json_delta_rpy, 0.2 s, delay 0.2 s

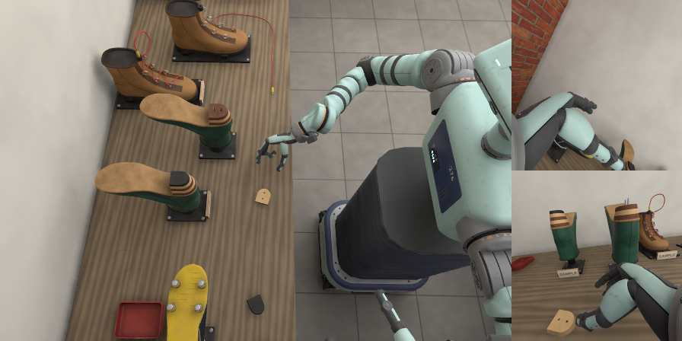R 507 -100 84, 29 73 -62, 93 -37 0, 35, tips 13 7 105, 12 72 106, 6 36 63. L 398 332 509, 63 -75 -18, -76 -65 2, 81, tips 13 10 103, 18 -89 104, 3 -89 105. Camera 542 336 1052, 0 -39 -92, -100 -1 0

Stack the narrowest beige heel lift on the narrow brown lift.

{"right": {"position": {"x": 0.5, "y": 3.4, "z": -6.2}, "rotation": {"roll": 0.1, "pitch": 0.1, "yaw": 0.8}}}
